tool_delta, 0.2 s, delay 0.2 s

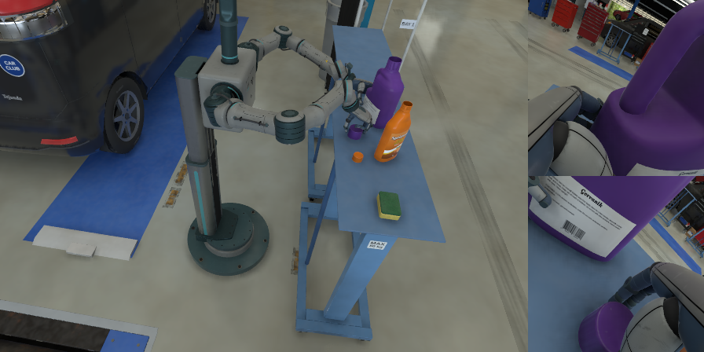R 426 816 1053, 0 100 0, 100 0 6, 56, tips 15 8 122, 23 79 123, 6 80 123, -9 31 78, -19 32 70. L 526 785 1227, 25 41 -88, -96 0 -27, 93, tips 15 8 122, 21 -101 120, 4 -101 123, -12 -100 119, -28 -101 98. Camera 1845, 3 73 69, 100 -4 0

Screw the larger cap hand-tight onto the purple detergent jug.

R500500500500500500494t500498500i500492500m500492500l500500500 L500500500500500500492t500493500i500497499m500508500r500507500l500498498
